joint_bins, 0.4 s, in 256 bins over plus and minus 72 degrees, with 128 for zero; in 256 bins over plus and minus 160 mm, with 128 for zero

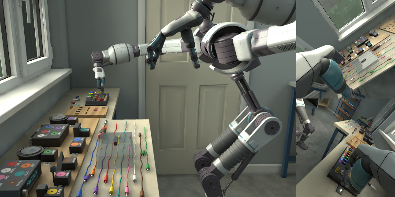R joints 111 56 -90 71 128 -79 -91, 762 -383 51, -2 6 -100, -15 99 6, 0, tips 24 46 134, 27 69 136, 9 55 85. L joints 102 131 -53 128 112 -63 3, 362 582 369, 0 0 -100, -100 0 0, 119, tips 22 14 152, 30 -130 154, 6 -130 154. Torso joints 388. Base. Camera 445 1503 487, 0 -97 -25, -100 0 0

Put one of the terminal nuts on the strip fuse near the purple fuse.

127 128 128 128 128 128 128 0 128 128 128 128 128 128 128 128 128 128 128 128 128 128 128 128 255 128 128 128 128 128 128 128 128 128 128 128 128 128
